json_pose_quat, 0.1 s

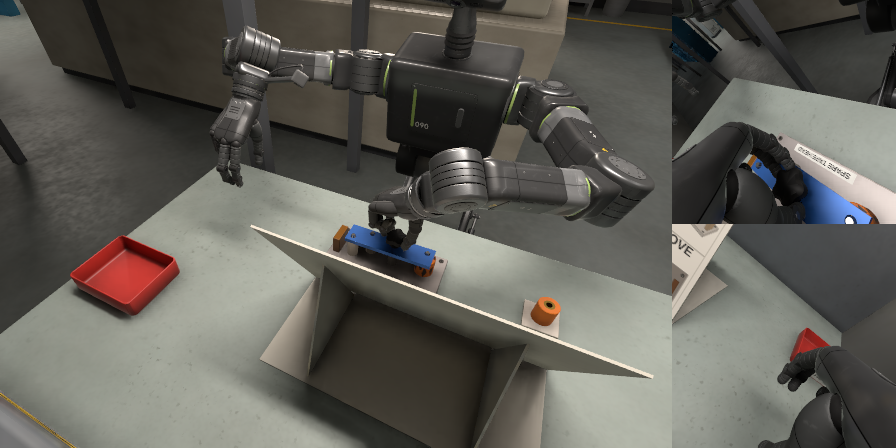R 519 -288 993, 0 0 -100, 100 1 0, 62, tips 15 8 124, 24 85 126, 6 85 125, -10 40 66, -21 39 60. L 508 32 939, 0 0 -100, 49 87 0, 33, tips 15 -22 125, 24 -69 126, 6 -70 125, -10 -40 66, -22 -39 59. Base. Camera 1004 149 1426, -66 -32 -68, -44 90 1
{"right": {"position": [0.519, -0.288, 0.993], "rotation": [0.002, -0.704, -0.710, 0.000], "gripper": 0.062, "thumb": [0.015, 0.008, 0.124], "index": [0.024, 0.085, 0.126], "middle": [0.006, 0.085, 0.125], "ring": [-0.010, 0.040, 0.066], "little": [-0.021, 0.039, 0.060]}, "left": {"position": [0.508, 0.032, 0.939], "rotation": [0.001, -0.253, -0.967, 0.002], "gripper": 0.033, "thumb": [0.015, -0.022, 0.125], "index": [0.024, -0.069, 0.126], "middle": [0.006, -0.070, 0.125], "ring": [-0.010, -0.040, 0.066], "little": [-0.022, -0.039, 0.059]}, "base": [0.000, 0.000, 0.000]}

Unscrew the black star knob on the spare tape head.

{"right": {"position": [0.519, -0.287, 0.994], "rotation": [0.001, -0.704, -0.710, 0.000]}, "left": {"position": [0.508, 0.033, 0.939], "rotation": [0.001, -0.252, -0.968, 0.001], "gripper": 0.015, "thumb": [0.018, -0.052, 0.114], "index": [0.022, -0.056, 0.121], "middle": [0.006, -0.059, 0.120], "ring": [-0.010, -0.040, 0.063], "little": [-0.020, -0.039, 0.057]}}
